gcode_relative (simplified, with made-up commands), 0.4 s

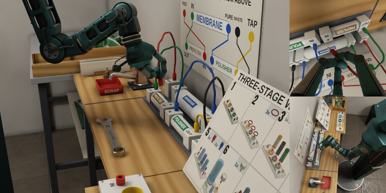R 436 -229 155, 64 6 -77, 61 56 56, 8, tips 0 17 128, 8 5 150, -8 5 151. Base. Camera -184 -1300 538, 44 83 -34, 88 -48 -3

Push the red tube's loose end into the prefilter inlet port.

G91 G1 X16.2 Y-9.5 Z0.3 A13.2 B-7.9 C-15.5 S11.9
